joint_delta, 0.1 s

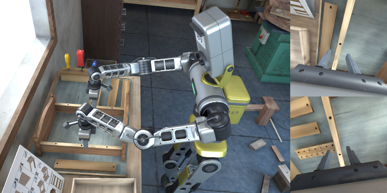R joints 64 18 -54 54 54 -95 -153, 581 -183 132, 0 0 -100, 2 100 0, 48. L joints 65 1 -45 41 41 -96 26, 588 92 133, 0 0 -100, -2 -100 0, 48. Torso joints 467. Base. Camera 434 883 1166, -9 -74 -67, -99 2 11

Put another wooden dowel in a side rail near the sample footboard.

R503500501501502494501500 L502500501502501495500500 B500500500
